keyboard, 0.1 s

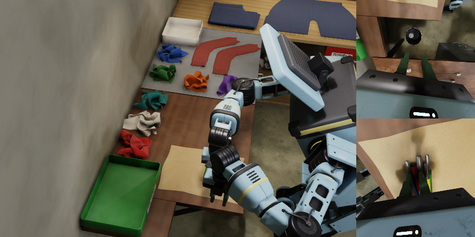R 181 1350 1185, 0 100 0, -98 0 20, 18. L 171 1216 947, 0 100 0, 93 0 -36, 32. Base. Camera 1387, 2 67 75, 100 -3 0

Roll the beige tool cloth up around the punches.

R> d6 r12 w7 L> d4 f5 w2
